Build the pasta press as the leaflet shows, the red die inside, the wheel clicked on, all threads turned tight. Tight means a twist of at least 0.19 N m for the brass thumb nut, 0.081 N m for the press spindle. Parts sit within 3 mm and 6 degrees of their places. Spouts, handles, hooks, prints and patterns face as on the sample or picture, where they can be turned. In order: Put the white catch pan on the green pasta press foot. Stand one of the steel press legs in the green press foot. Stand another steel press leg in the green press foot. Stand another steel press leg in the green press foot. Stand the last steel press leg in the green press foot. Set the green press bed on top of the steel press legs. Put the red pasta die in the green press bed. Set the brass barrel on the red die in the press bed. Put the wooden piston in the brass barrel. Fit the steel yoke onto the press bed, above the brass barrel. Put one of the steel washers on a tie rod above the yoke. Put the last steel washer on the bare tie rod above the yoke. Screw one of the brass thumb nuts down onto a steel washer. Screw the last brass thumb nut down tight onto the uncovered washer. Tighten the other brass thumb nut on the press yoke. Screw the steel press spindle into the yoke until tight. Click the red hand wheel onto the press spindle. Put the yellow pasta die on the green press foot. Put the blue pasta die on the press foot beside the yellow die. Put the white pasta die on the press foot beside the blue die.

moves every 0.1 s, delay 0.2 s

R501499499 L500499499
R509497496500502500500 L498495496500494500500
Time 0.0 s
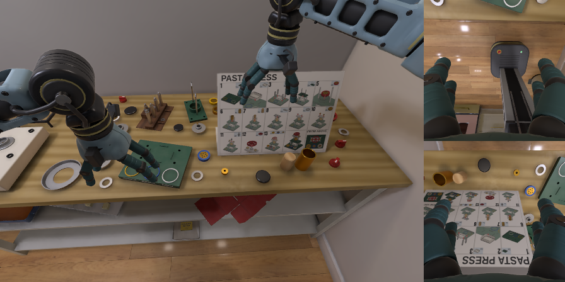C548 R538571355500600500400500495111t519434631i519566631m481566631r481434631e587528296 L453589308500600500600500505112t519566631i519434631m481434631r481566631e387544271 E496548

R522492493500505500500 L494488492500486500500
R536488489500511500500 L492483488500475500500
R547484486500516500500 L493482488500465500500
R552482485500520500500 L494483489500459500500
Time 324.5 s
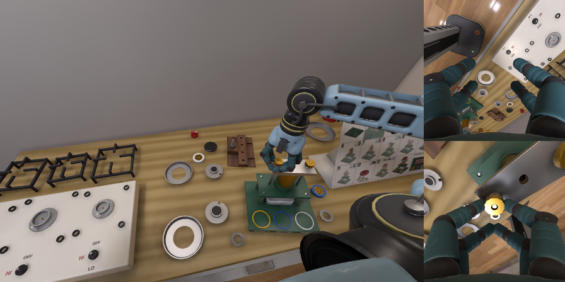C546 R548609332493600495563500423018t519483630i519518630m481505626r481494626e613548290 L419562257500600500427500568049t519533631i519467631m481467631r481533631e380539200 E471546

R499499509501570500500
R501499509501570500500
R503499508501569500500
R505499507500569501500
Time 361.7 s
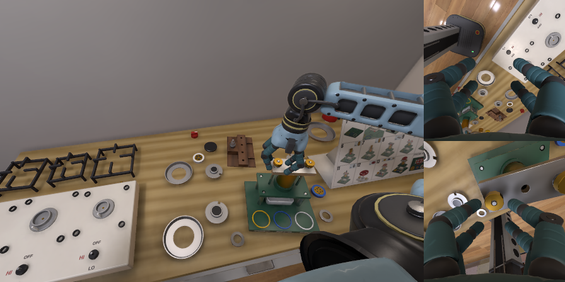C546 R550606331497600492595500469033t519476631i519525631m481524631r481476631e613548290 L419562257500600500426500568049t519533631i519467631m481467631r481533631e380540200 E471546

R515484501500465499500m500501500r500499500
R517489501500460499500
R518492502500458500500
R519495502500457500500
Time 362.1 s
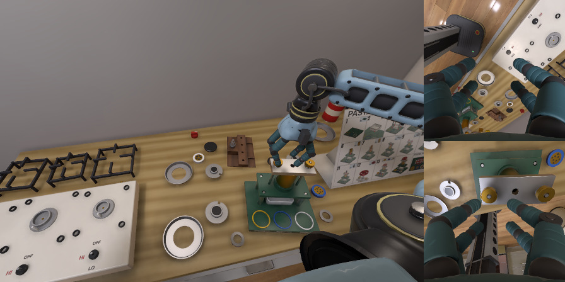C546 R555600332500600492600500505033t519475631i519525631m481525631r481475631e614547288 L419562257500600500426500568049t519533631i519467631m481467631r481533631e380540200 E471546

R519497502500457500500e503498491
R520498502500457499500e504500490
R520498502500458499500
R520498502500458500500
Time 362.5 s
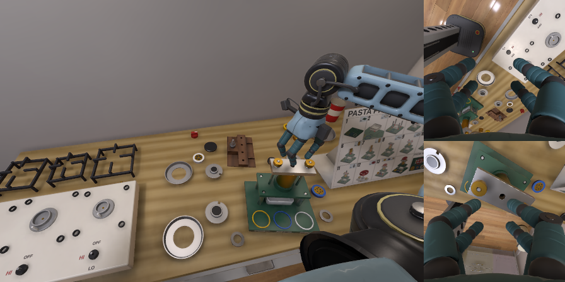C546 R561598333504600493585500553033t519475631i519525631m481525631r481475631e615546285 L419562257500600500427500568049t519533631i519467631m481467631r481533631e380539200 E471546

R520499502500458500500
R520500502500457500500
R519502501501457500500
R519503501500457500500
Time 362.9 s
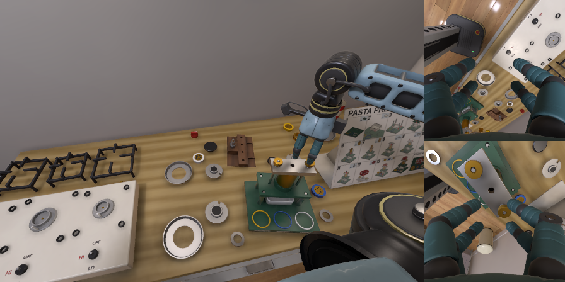C546 R569598334507600496548500588033t519475631i519525631m481525631r481475631e617544280 L419561257500600500427500568049t519533631i519467631m481467631r481533631e380539200 E471546

R519505502500458500500e503499486
R518507502500458499500
R516511502501460499500
R513516501501464499500
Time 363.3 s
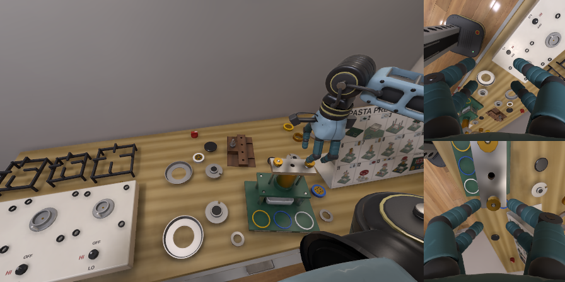C546 R575600335508600500500500600033t519475631i519525631m481525631r481475631e618543275 L419562257500600500426500568049t519533631i519467631m481467631r481533631e380539200 E471546

R509515500500473500500
R505510499500485500500
R502504498500494500500
hold
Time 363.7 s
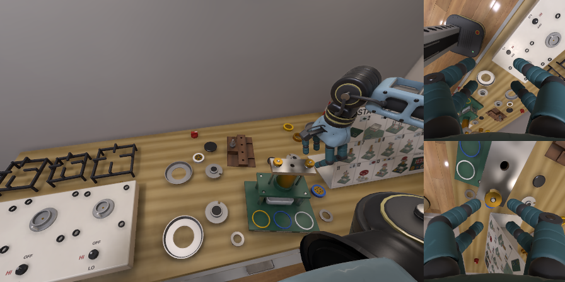C546 R579605336508600503465500594033t519475631i519525631m481525631r481475631e618542272 L419562258500600500426500568049t519533631i519467631m481467631r481533631e380539200 E471546

hold
R500499499
R500502499t500501500m500499500r500501500
R500507499
R501512499
R501513499
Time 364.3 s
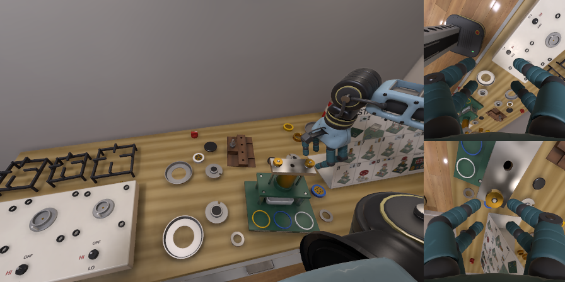C546 R579605336508600503464500593033t519475631i519525631m481525631r481476631e618542271 L419562258500600500427500568049t519533631i519467631m481467631r481533631e380539200 E471546

R500510499
hold
hold
hold
